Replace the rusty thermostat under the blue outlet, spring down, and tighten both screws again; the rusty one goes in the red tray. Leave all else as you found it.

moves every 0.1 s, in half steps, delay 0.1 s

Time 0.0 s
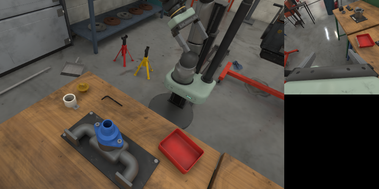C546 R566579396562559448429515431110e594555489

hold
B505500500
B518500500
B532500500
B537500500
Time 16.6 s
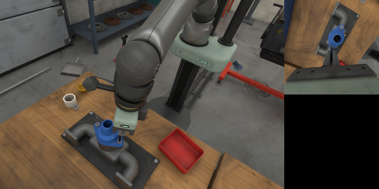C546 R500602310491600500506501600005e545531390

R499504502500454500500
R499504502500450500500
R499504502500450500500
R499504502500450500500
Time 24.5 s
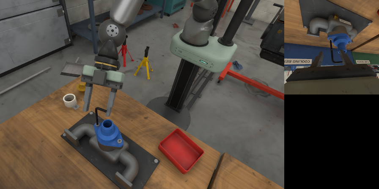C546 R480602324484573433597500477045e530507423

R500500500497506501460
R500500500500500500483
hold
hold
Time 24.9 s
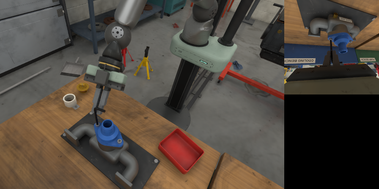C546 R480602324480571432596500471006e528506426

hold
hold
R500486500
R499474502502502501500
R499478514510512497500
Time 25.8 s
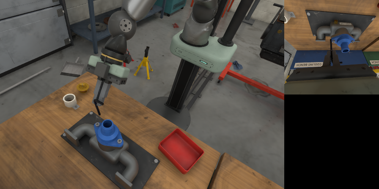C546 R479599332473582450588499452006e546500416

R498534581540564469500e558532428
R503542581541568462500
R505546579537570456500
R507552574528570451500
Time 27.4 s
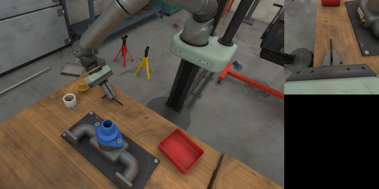C546 R485642375555572458440500420006e518537411

hold
R499502502500500500516
hold
R500502500
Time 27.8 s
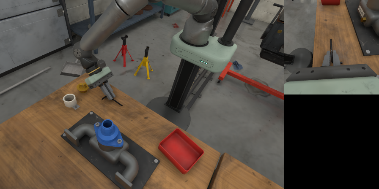C546 R485643375555572458440500420021e517538411

hold
hold
hold
R494484504
R489470506502500501500
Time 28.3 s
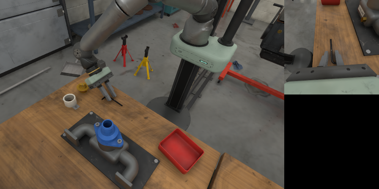C546 R485643375555572458440500420022e517538411

R489468500503500503500
R493470486504500506493
R492464465510500513500
R490458444513500520500
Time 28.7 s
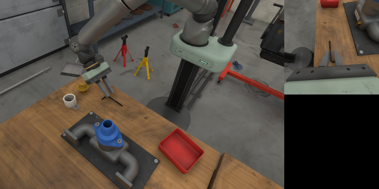C546 R482636374553575460440500420015e519534411

R490454427518498526500
R489454418521500530500
R491456415522500530500
R491458415524498531500e564508448
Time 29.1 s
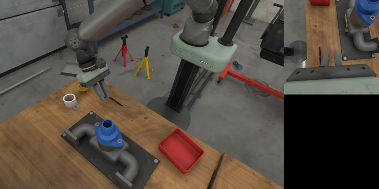C546 R480625358536589473440500420015e530528403

R489460414524498533500e558522446
R490462412522500532500
R489466414521500530500
R491472419518500526500
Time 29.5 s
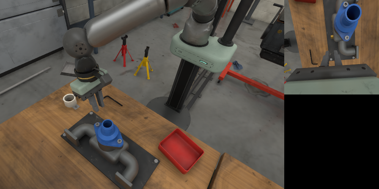C546 R477616339514599490441500419015e542532392

R495486438513500520500
R495498459509500514500
R497514480
R500522494501500503500
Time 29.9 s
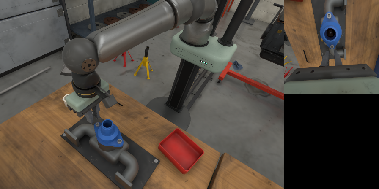C546 R476614326500600500441500419015e543543386

R500516500
hold
hold
hold
R502500505
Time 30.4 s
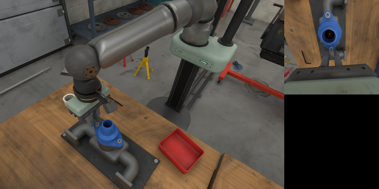C546 R476617326500600500441500419015e543545386

R508500507
R524500494
R533500476
R527500465499498497500
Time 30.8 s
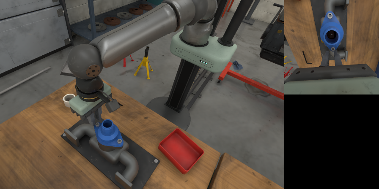C546 R477617327499600500440500420015e545543385

R517500462
R488500493
R461500517
R471500523
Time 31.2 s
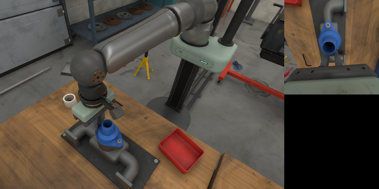C546 R479617323500600501441501419017e543547385

R497500518
R528500500
R538500481
R528500468
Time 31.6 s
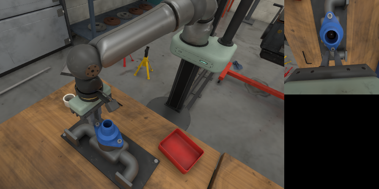C546 R477617327499600500441500419016e545543385

R517500464
R480500496
R458500520
R471500523
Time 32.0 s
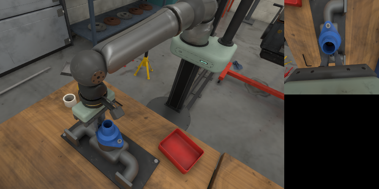C546 R479617323501600501441501419017e543547385

R499500519
R525500501
R536500480
R528500466
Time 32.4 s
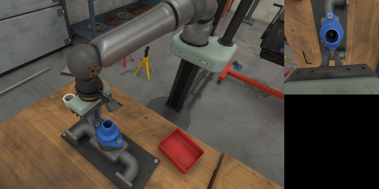C546 R477617327499600500441500419015e544543386

R517500464
R483500495
R460500521
R471500525e499488504
